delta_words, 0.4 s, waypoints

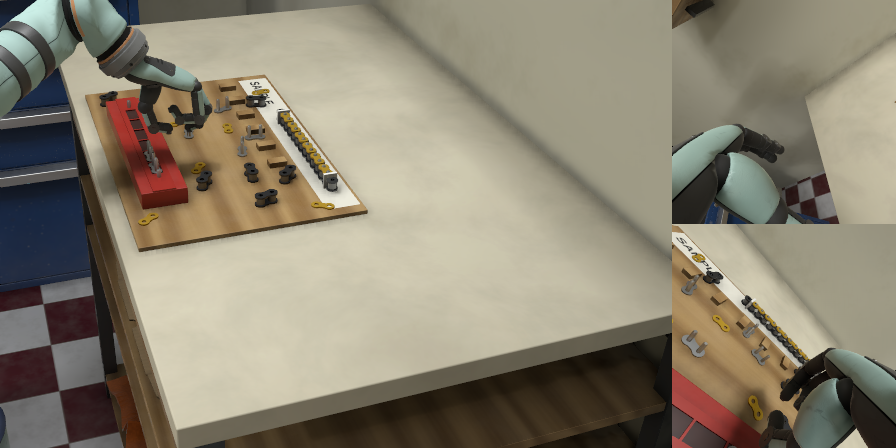R -178 540 1052, 7 100 -4, 98 -6 21, 6, tips 15 26 90, 15 52 92, 6 36 62. L -416 251 1427, 0 100 0, -73 0 -69, 81, tips 13 10 103, 18 -89 104, 3 -90 105. Camera 1426, 2 54 84, 100 -4 0

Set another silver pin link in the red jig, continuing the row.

R right 67 down 19 away 39 tipaway 2 cw 2 tipleft 4 close 1t500500500i500500500m500500500 L right 1
